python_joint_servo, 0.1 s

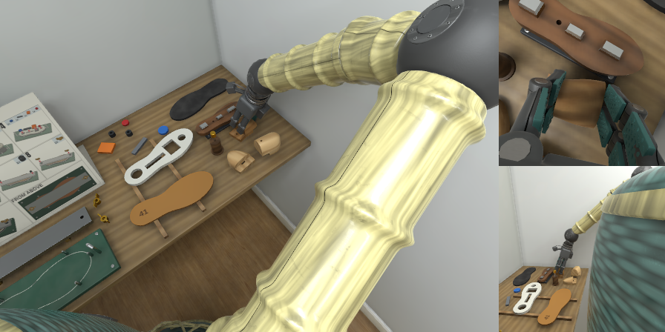R joints 127 31 29 102 -45 -29 -26, 797 -165 43, 19 33 -92, 85 -53 -2, 51. Torso joints 604. Base. Camera 179 -310 755, 53 13 -84, 12 -99 -7
arm.servo_j([2.222, 0.538, 0.503, 1.786, -0.787, -0.507, -0.460])
arm.gripper.move(0.051)
torso.move(0.604)
base.move(0.000, 0.000, 0.000)

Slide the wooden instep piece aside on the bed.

arm.servo_j([2.256, 0.520, 0.463, 1.806, -0.779, -0.473, -0.391])
arm.gripper.move(0.036)
